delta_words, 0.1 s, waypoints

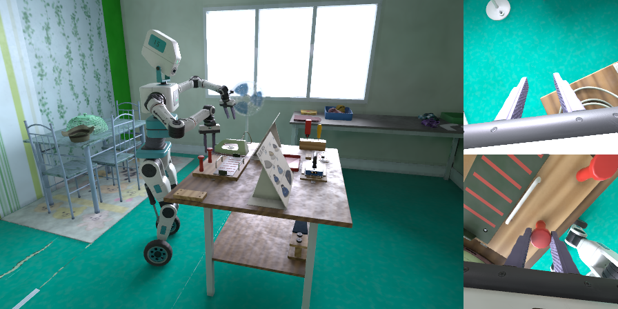R -143 571 1773, -1 100 1, -97 -1 -25, 38. L -5 483 2410, 24 90 38, 84 1 -55, 52. Base. Camera 679, 0 32 95, 100 0 0

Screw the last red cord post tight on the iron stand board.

R right 2 up 1 near 1 cw 20 open 13 L near 1 B500499500
